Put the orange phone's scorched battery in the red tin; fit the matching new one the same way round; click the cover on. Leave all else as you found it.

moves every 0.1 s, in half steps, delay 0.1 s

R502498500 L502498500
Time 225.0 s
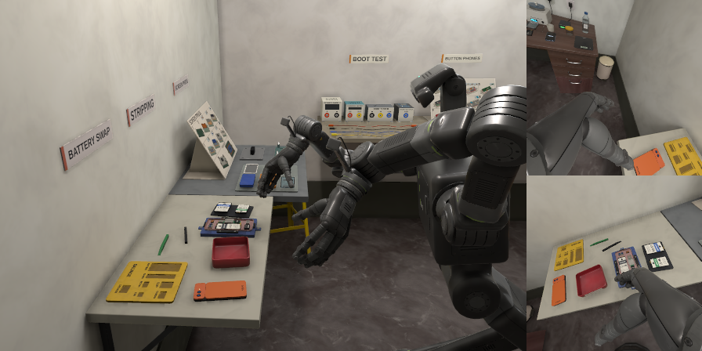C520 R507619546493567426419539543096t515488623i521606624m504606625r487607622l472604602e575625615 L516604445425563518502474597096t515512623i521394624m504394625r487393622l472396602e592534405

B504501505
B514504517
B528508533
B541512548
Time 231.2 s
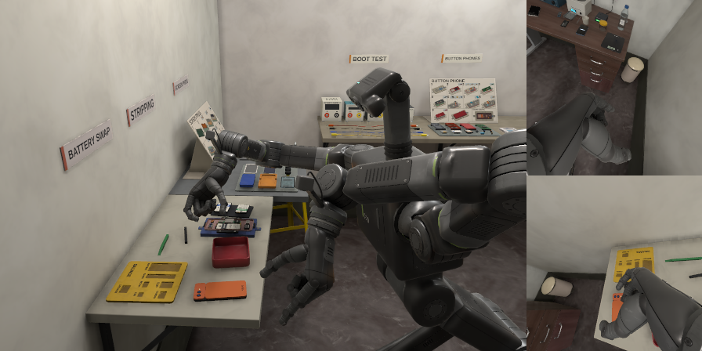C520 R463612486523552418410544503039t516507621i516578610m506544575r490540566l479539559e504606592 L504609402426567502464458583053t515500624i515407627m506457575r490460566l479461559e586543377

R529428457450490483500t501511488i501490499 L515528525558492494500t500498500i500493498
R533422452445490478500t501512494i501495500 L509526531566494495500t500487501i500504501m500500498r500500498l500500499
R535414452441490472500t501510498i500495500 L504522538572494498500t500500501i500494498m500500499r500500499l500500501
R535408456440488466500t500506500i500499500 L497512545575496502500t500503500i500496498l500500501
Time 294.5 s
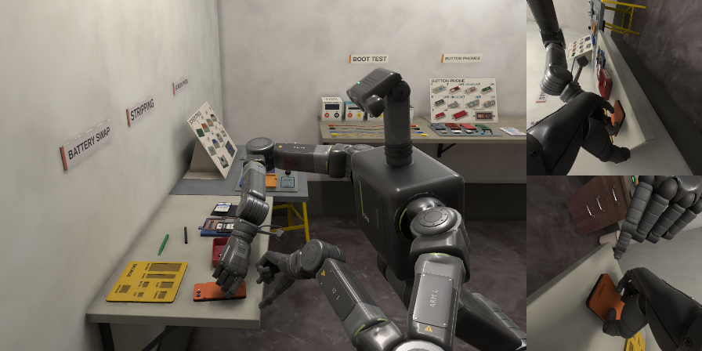C520 R472661475451587497508501400018t517523606i517570606m506544574r490540566l478539560e496602577 L496649459433574496507502400051t515499624i515408626m506456574r490460566l479461559e555619364

R498534504t501506500i501495500m500500497r500500497l501500497e500520498
R499532506502502500500t501508499i501493499e500518498
Rm500500497r500500497
Ri500495501m500500497r500500497l501500497
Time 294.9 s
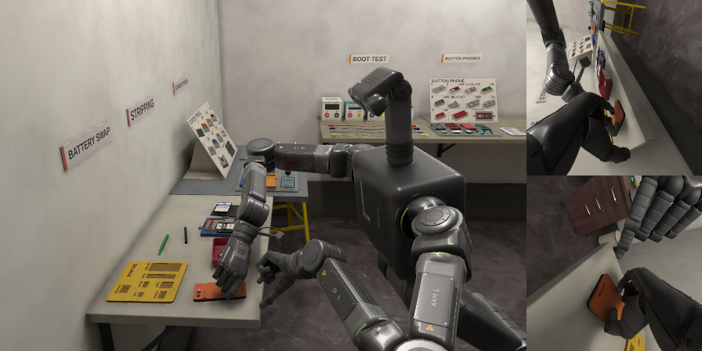C520 R471661474450586496507500400015t515526604i518568604m506544572r490540564l479539558e496603576 L497649459433574497507502400051t515499624i515408626m506456574r490460566l479461559e555619364

R501530510t503502501i500497502m500500497
R501530510t503500502i500499503m500500497r500500497
Rt503498502i500500503m500500497r500500497l500500498
Ri499501503m500500497r500501498l500501498 L496498500
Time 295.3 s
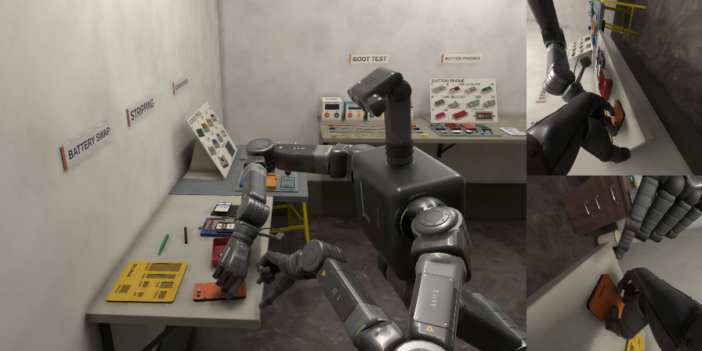C520 R471661474449586496507499400012t514529604i518567604m506544568r490540561l479539555e496603576 L497649459433574497507502400051t515499624i515408626m506456574r490460566l479461559e555619364

Rt502496502m500500499l500501499
Ri499502504m500500501r500502501l500501501 L496498502
Rm500500503r500501502l500500502
Rm500500504r500500503l500500503
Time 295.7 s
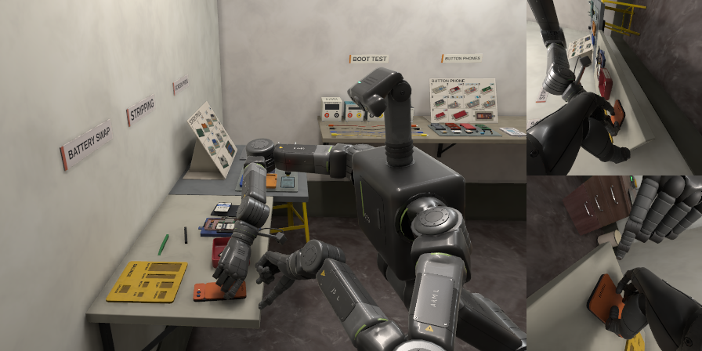C520 R471661474450586496507499400012t514528603i518567603m506544566r490541559l479540554e496603576 L496649459433574497507502400051t515499624i515408626m506456574r490460566l479461559e555619364

Rt502496503i499503504
R501522510m500500503r500500503l500499502 L500496500t500506500i500494500
R501506510 L502492500t500512499i500488498
R501496510l500499501 L506486497t500513499i500488498
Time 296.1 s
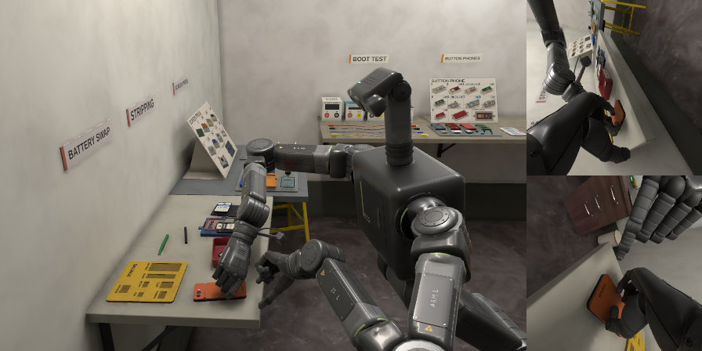C520 R471661474450586496507499400012t514528604i518567604m506544570r490541562l479540557e496603576 L496649459433574497507502400053t515500624i515407626m506456574r490460566l479461559e555619364

R499490506m500500501 L509478493
R499484506r500499501l501500501 L511472491
R501478506t501498500i500501501m500500503r499500502l501500502 L509474491
R503480506m500500502 L506486495500500498500
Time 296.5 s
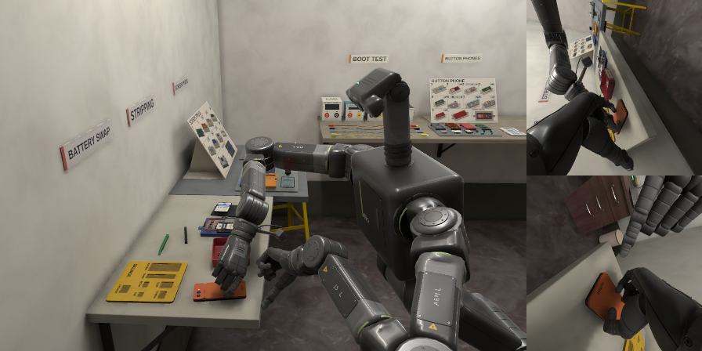C520 R471660475450587497507501400017t516525606i517570607m506544572r491541564l478539558e496601577 L497645457433574497507502400072t515512623i515394624m506456574r490460566l479461559e556616362

R500488504r500500502 L504494500
hold
hold
hold
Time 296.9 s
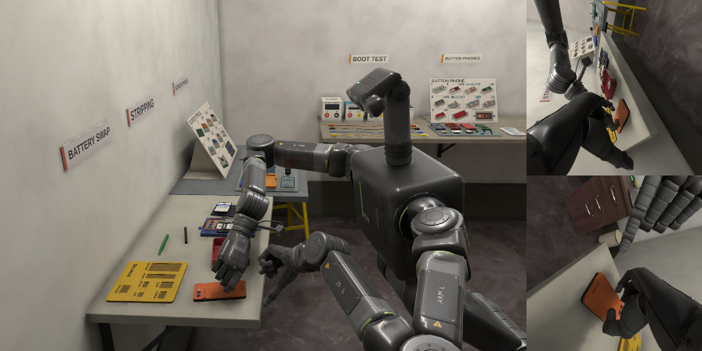C520 R471657476450587497507501400019t517523606i517571608m506544574r490540566l479539559e496599578 L498643456433575497507502400072t515512623i515395624m506456574r490460566l479461559e557615362

hold
hold
L502500502
hold
hold
hold
hold
R502498502
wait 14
R503488510t499497500i499503500
R506472519t498491502i498509501
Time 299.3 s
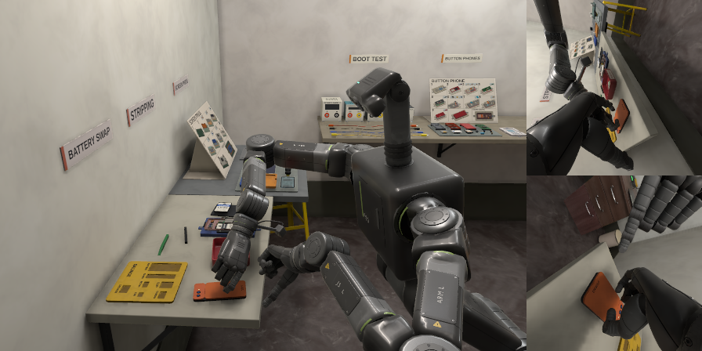C520 R471657476450587497507501400019t517523606i517571608m506544574r490540566l479539559e496599578 L498644456434575496507502400072t515513623i515395624m506456574r490460566l479461559e557615362

R512450535t498487510i498514510
R517434546500498500500t499486514i499513513
R518426550t499491511e532448555
R516428551i500503504
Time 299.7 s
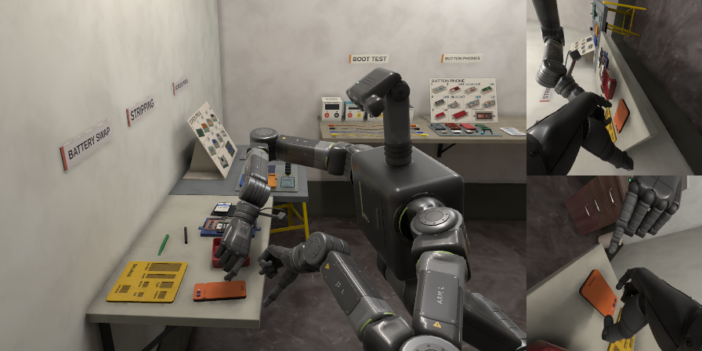C520 R473648482450587497507501400038t515511615i515585617m506544574r490540566l479539559e500594585 L498644456433575497507502400072t515513623i515395624m506456574r490460566l479461559e557615362

R512444539t498499501
R509464525t499500500 L500500500
R505482511t501500500
hold
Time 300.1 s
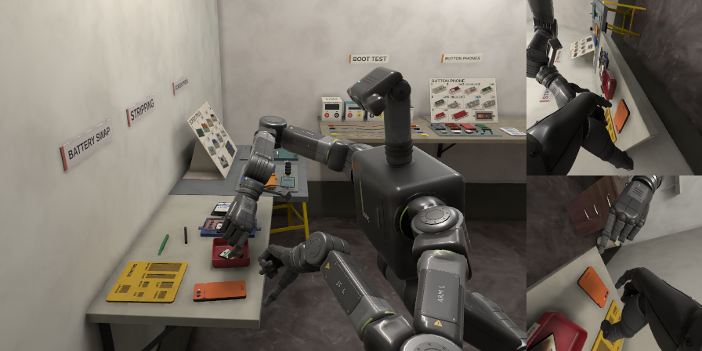C520 R476636491450587497508501400044t514506620i515587621m506544574r490540566l479539559e506587593 L498644456433575496507502400072t515513623i515395624m506456574r490460566l479461559e557615362

Rt501500500
hold
hold
hold
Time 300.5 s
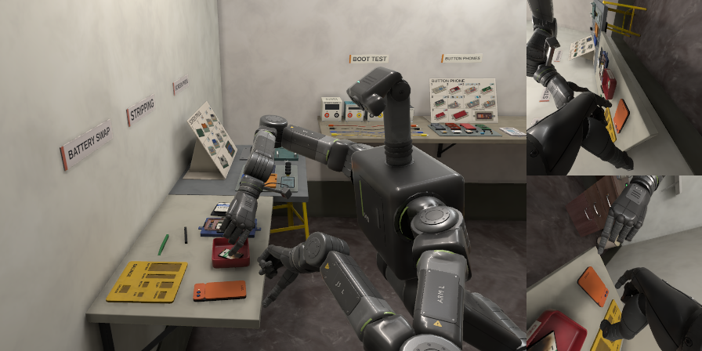C520 R476636491450587497508501400044t515507620i515587621m506544574r490540566l479539559e506586593 L498644456434575496507502400072t515513623i515395624m506456574r490460566l479461559e557615362

hold
hold
hold
hold
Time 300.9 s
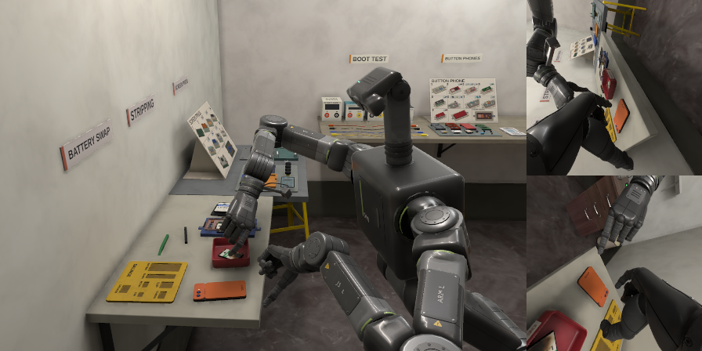C520 R476636491450587497508501400044t515507620i515587621m506544574r490540566l479539559e506586593 L498644456434575496507502400072t515513623i515395624m506456574r490460566l479461559e557615362

hold
hold
hold
hold
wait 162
done
